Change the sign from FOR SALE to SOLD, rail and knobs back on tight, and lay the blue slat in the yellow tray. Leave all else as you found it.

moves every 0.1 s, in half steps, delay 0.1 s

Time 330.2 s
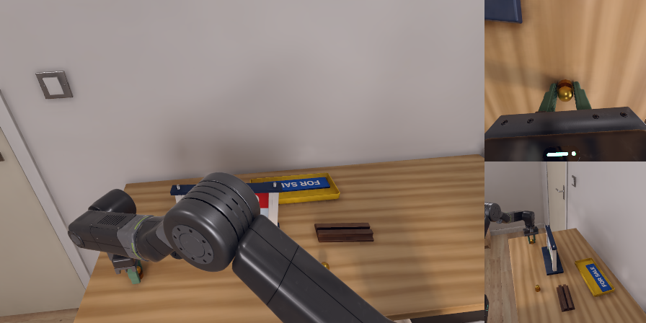C532 R424671378500600500515500401029e488571324

R503456499
R504428500502502501500
R505408503
R512396508500504500500
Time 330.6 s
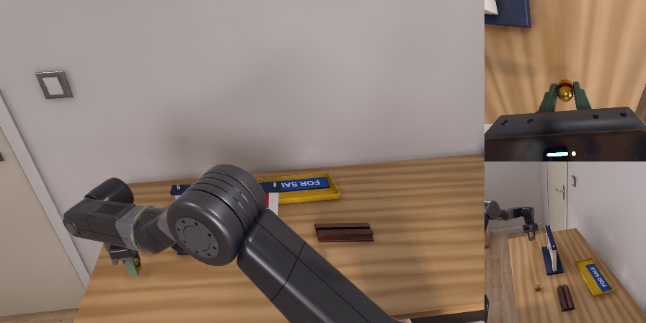C532 R425660378500600500514500401029e490567323

R519396516
R530400525500504500500
R537404533500504500500
R545412541500504500500
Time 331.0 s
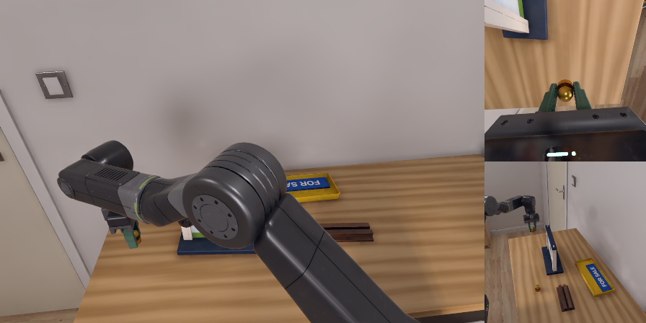C532 R430636384500600500511500401029e498557323

R550420548500504500500
R559428554500504500500
R562432556500504500500
R563436558500504500500
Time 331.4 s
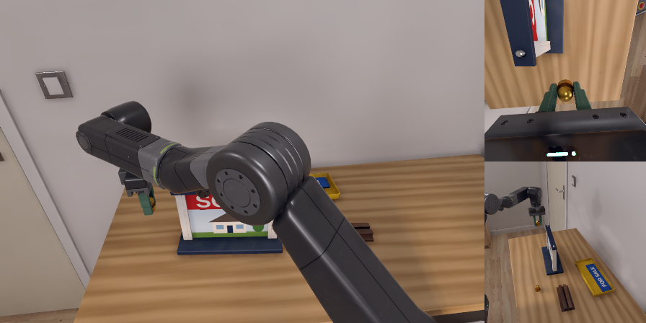C532 R442621395500600500508500400029e505552328

R560440555500504500500
R553450547
R540464537501502498500
R525488523501502498500
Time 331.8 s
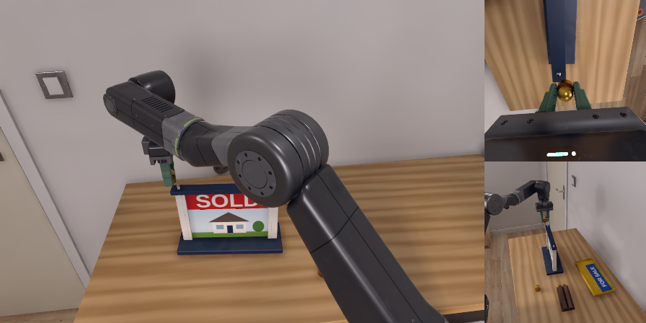C532 R452611405500600500506500400029e510551332

R515508511500502500500
R508510502
hold
hold
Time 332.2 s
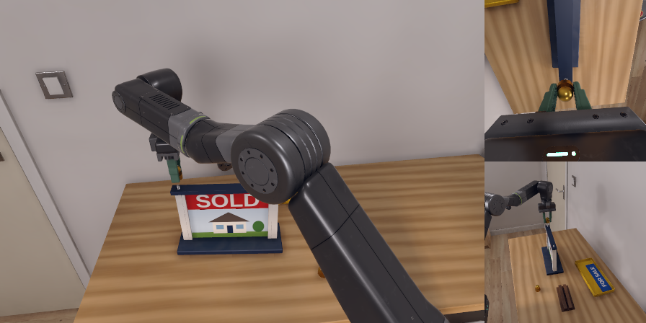C532 R454612408500600500505500400029e511552334

R502512496
R502524496
R502526496
R501518498
